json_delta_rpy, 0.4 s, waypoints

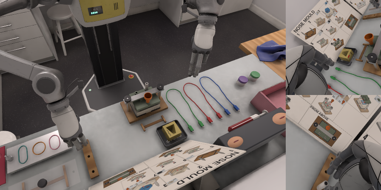R 666 -287 80, -1 0 -100, 100 1 -1, 22, tips 15 31 134, 26 70 135, 6 70 135, -11 44 71. L 600 212 204, 1 0 -100, -83 56 0, 104, tips 9 10 133, 25 -112 135, 7 -112 135, -11 -44 71. Base. Camera 1002 -201 716, -53 26 -81, 42 91 1

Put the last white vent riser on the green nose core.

{"right": {"position": {"x": 0.0, "y": -0.8, "z": -31.7}, "rotation": {"roll": -0.1, "pitch": -0.4, "yaw": -0.1}, "grip": 0.21, "thumb": {"thumb_x": 0.1, "thumb_y": 0.4, "thumb_z": 0.8}, "index": {"index_x": -0.6, "index_y": 0.3, "index_z": -0.3}, "middle": {"middle_x": 0.0, "middle_y": 0.5, "middle_z": 0.0}, "ring": {"ring_x": 0.0, "ring_y": -0.7, "ring_z": -0.7}}, "left": {"position": {"x": -0.2, "y": 0.6, "z": -0.3}, "thumb": {"thumb_x": -0.3, "thumb_y": -0.4, "thumb_z": 0.3}, "index": {"index_x": -0.1, "index_y": 0.8, "index_z": 0.1}, "middle": {"middle_x": -0.1, "middle_y": -0.2, "middle_z": 0.0}, "ring": {"ring_x": 0.0, "ring_y": 0.0, "ring_z": -0.7}}, "base": {"forward": -0.1, "left": -0.1, "turn_left": 0.0}}
